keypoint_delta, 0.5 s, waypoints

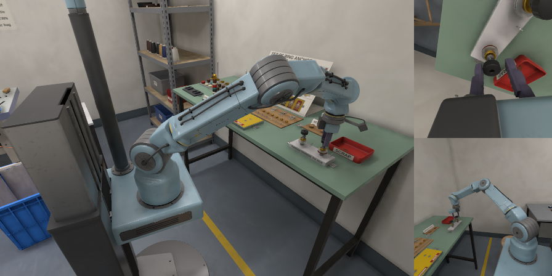R 426 450 691, 0 100 -1, 26 1 97, 36. Base. Camera 1386, -2 52 86, 100 3 0

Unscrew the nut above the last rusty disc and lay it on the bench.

R487499508466500537535499463 B500500500
